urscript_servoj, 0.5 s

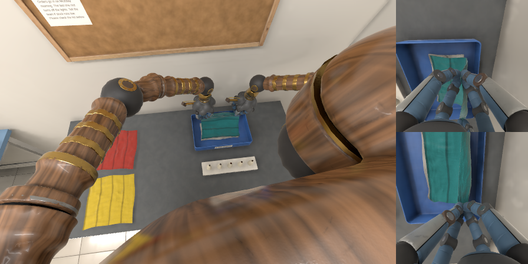R joints 86 75 -130 99 68 -48 91, 485 -516 942, 10 12 -99, 40 -91 -7, 1, tips 0 -7 183, 11 3 180, 3 13 183, -8 2 183. L joints -26 74 -122 51 94 -54 -76, 564 -317 953, 5 -2 -100, 92 39 4, 0, tips 0 9 182, 13 -3 180, 2 -10 182, -11 0 181. Torso joints 638. Base. Head -28 64. Camera 91 -36 1861, 38 -20 -90, -46 -89 0
servoj([1.4968, 1.3077, -2.2656, 1.7362, 1.1929, -0.8296, 1.5951]) # right
rq_move(253) # right
set_thumb([0.000, -0.007, 0.183]) # right
set_index([0.011, 0.003, 0.180]) # right
set_middle([0.003, 0.013, 0.183]) # right
set_ring([-0.008, 0.002, 0.183]) # right
servoj([-0.4615, 1.2886, -2.1327, 0.8831, 1.6493, -0.9338, -1.3197]) # left
rq_move(255) # left
set_thumb([0.000, 0.009, 0.182]) # left
set_index([0.013, -0.003, 0.180]) # left
set_middle([0.002, -0.010, 0.182]) # left
set_ring([-0.011, 0.000, 0.181]) # left
set_torso([0.638])
set_base([0.000, 0.000, 0.0000])
set_head([-0.4804, 1.1188])

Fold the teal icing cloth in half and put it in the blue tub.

servoj([1.6139, 1.2559, -2.3412, 1.8335, 0.9313, -0.7821, 1.7177]) # right
rq_move(255) # right
set_thumb([0.000, 0.021, 0.165]) # right
set_index([-0.021, 0.000, 0.157]) # right
set_middle([0.000, -0.025, 0.156]) # right
set_ring([0.030, 0.000, 0.157]) # right
servoj([-0.4133, 1.2809, -2.1826, 1.0880, 1.4073, -0.8651, -1.0409]) # left
set_thumb([0.000, -0.018, 0.165]) # left
set_index([-0.019, 0.000, 0.158]) # left
set_middle([0.000, 0.026, 0.157]) # left
set_ring([0.023, 0.000, 0.156]) # left
set_base([0.000, 0.000, 0.0001])
